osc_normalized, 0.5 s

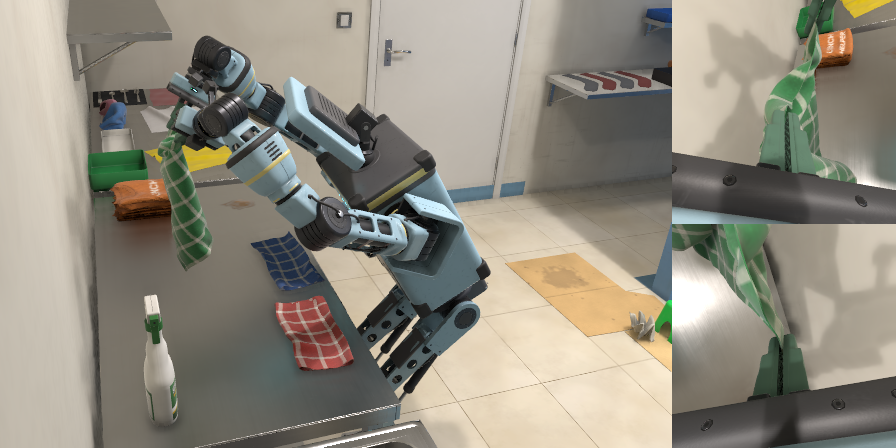R 625 -72 1307, 55 14 -82, 83 -6 55, 2. L 621 117 1339, 39 -77 -50, -84 -6 -54, 2. Base. Camera 737 1601 1887, -28 -84 -46, -95 30 3

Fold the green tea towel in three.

[0.095, -0.014, 0.141, -0.241, -0.162, -0.025, 1.00, 0.116, 0.036, -0.053, 0.021, -0.181, -0.091, 0.99, 0.000, 0.000, 0.000]
